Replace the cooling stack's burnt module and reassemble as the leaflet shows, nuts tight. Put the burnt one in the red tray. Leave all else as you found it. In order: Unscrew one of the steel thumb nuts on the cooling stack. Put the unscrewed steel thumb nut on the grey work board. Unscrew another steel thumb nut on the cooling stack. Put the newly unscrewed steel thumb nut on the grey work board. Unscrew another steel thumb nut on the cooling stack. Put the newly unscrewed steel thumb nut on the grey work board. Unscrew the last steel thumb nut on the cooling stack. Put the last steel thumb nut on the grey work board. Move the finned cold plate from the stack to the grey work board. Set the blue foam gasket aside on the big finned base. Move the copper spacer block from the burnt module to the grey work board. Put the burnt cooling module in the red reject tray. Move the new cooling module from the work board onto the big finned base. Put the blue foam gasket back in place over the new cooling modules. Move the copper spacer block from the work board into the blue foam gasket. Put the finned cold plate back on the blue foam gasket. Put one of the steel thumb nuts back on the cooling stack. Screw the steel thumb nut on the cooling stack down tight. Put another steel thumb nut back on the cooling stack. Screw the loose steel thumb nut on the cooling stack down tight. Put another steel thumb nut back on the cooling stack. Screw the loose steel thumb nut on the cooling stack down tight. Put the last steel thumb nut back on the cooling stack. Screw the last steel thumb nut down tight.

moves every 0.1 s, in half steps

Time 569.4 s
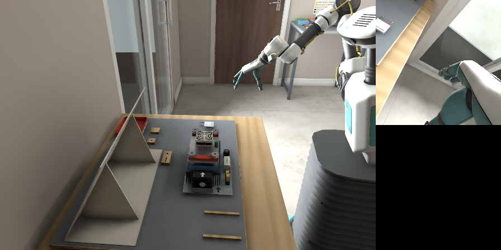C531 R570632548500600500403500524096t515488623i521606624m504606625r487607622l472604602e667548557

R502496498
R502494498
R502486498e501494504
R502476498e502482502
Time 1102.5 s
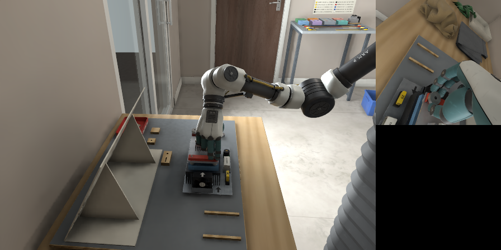C531 R520629417500600500480500402018t514529625i524562625m506561626r490540566l478539560e599596441

R504498497500504500500t502519494i498492498m500493497r500500497l501501498
R504496499500508500500t504531489i498488496m500489494
R504496499500532500500t505532487i498487495m500487493r500500497l501500497
R504496497500556500500t505532487i498486495m499486493r500500497l501500497
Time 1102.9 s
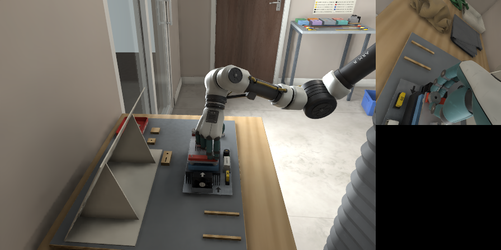C531 R520629417500600500465500406014t514532624i524561625m507560625r490540563l479539557e601597441

R504496497500568500500r500500497
R503496495500572502500r500500497l500500498
R501496496500572502500t506530487i497485495r500500497l500500498
R501496496500572500500
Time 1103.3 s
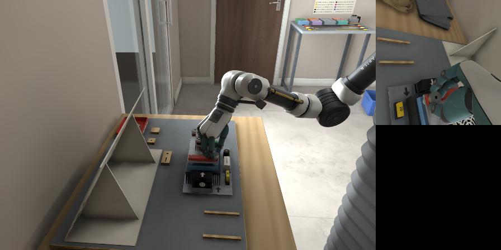C531 R520629417500600500424500435013t513533624i525561625m505560625r490540560l479539554e611604439

R501496496500572500500r500501497l500501498
R501496496502572500500
R501496496502572502500
R501496496502572502500t507530487i496485494r499501499l500501498
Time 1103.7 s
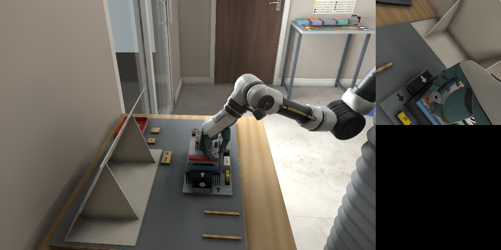C531 R520629417500600500402500481013t513533624i525561625m505560625r491541557l479540553e617608427

R502496498500572500500
R500496498500572500500
R500496498502572500500r500501499l500501499
R501496496502572500500
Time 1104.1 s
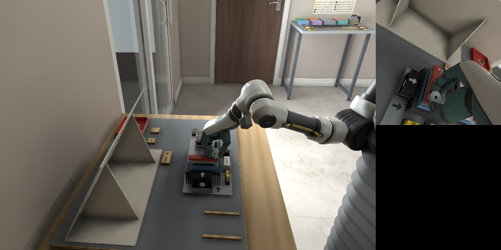C531 R520629417500600499405500532013t514532624i523562626m505560625r490542556l478542551e618608414

R499496496502574500500
R500496498502568500500
R502496498502542500500
hold
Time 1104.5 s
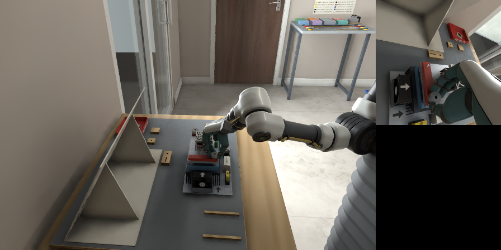C531 R520629417500600500423500564013t514532624i523562625m505560625r490542556l478542551e615605405

R500496498500504500500
hold
hold
Rt504523491i498488495m500490495
R502496498500498500500t501508498i499496499m500496499
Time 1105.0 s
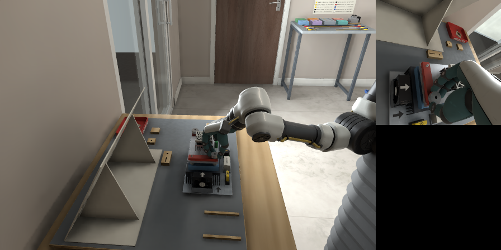C531 R520629417500600500424500565014t514532624i523562625m505560625r490542556l478542551e615605405

Rt500499500i500501500m500501500
R502496498500492500500t500497500i500503500m500503500
R502496498500460500500t500496500i500505500m500504500
R502498500500426500500
